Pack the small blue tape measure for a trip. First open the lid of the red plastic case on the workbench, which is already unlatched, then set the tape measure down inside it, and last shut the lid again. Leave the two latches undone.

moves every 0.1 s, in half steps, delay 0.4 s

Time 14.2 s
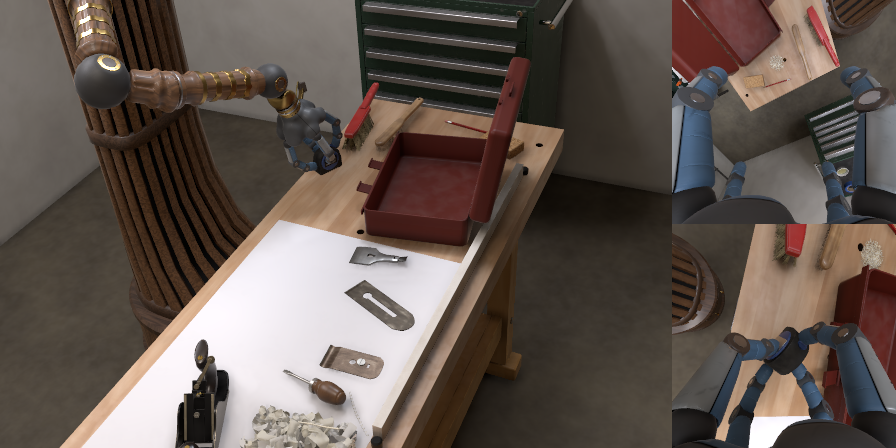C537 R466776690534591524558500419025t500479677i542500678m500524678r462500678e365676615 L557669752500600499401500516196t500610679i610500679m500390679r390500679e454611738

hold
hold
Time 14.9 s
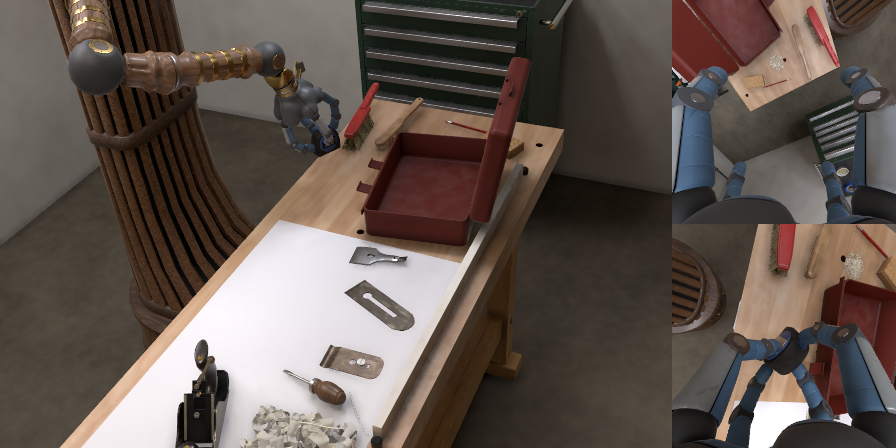C537 R466765690534591524558500419025t500479677i542500678m500524678r462500678e364667612 L557669752500600499401500516196t500610679i610500679m500390679r390500679e454611738

R587494474500532500500e552522522
R595494472498534499500e557522524
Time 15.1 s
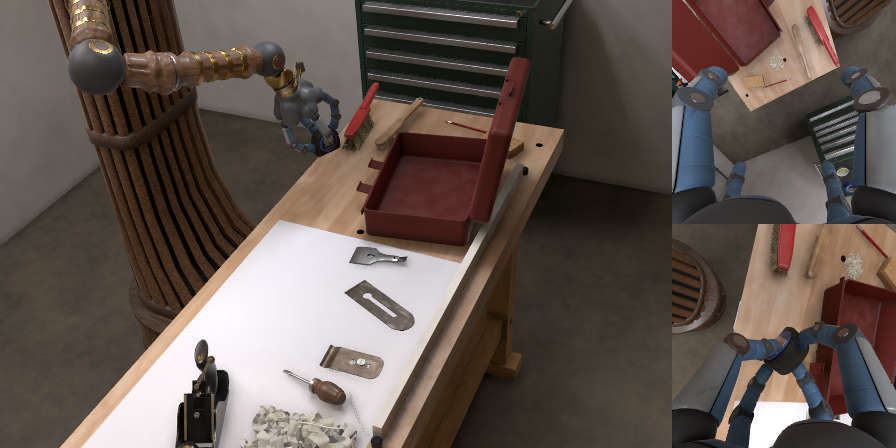C537 R466765690534591524558500418025t500479677i542500678m500524678r462500678e364667612 L557669752500600499401500516196t500610679i610500679m500390679r390500679e454611738

R597494472499534497500e562522529
R597492472499536497500e563516530
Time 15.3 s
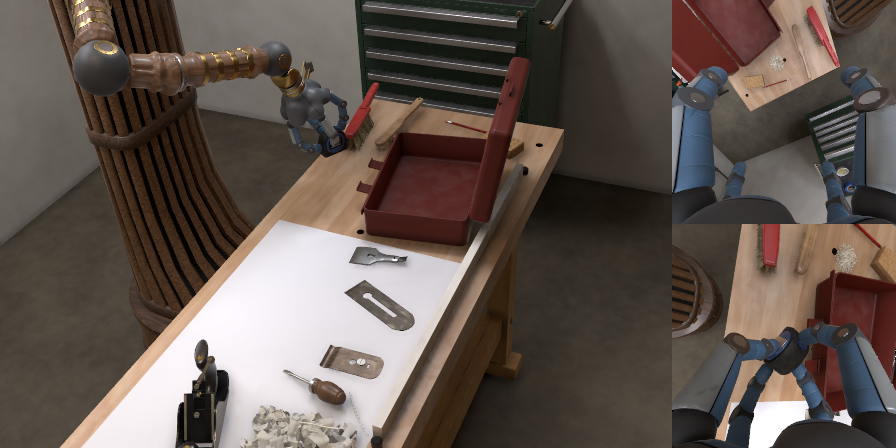C537 R473765688536591522551500414025t500479677i542500678m500524678r462500678e367668613 L557669752500600499401500516196t500610679i610500679m500390679r390500679e454611738

R595492472499536497500e568514534
R595492472499536497500e570516539
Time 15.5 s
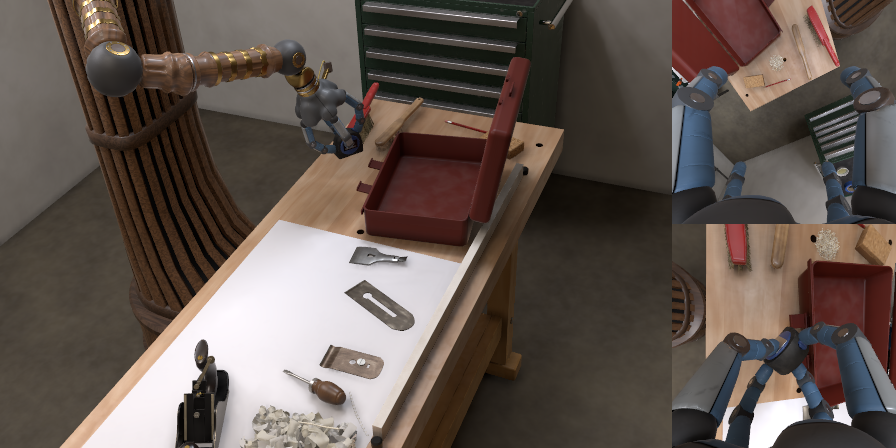C537 R483764684537591517540501408025t500479677i542500678m500524678r462500678e372670615 L557669752500600499401500516196t500610679i610500679m500390679r390500679e454611738

R598492471498536499500e572510543
R598494471496536498500e576510549
